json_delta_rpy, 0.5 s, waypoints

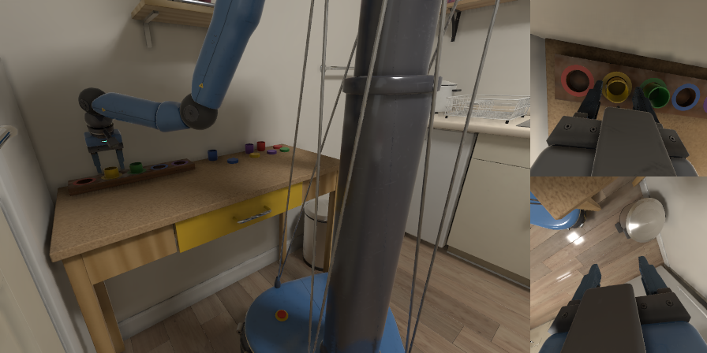R 382 -329 820, 10 0 -99, 99 -1 10, 70. L 379 653 823, 29 9 -95, 30 -95 0, 56. Base. Camera -542 400 1078, 89 -29 -36, -31 -95 -2

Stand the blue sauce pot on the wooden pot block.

{"right": {"position": {"x": -0.1, "y": -0.3, "z": -0.1}}, "left": {"position": {"x": 23.2, "y": -69.5, "z": 31.1}, "rotation": {"roll": 0.1, "pitch": 0.4, "yaw": -0.3}, "grip": 0.63}}
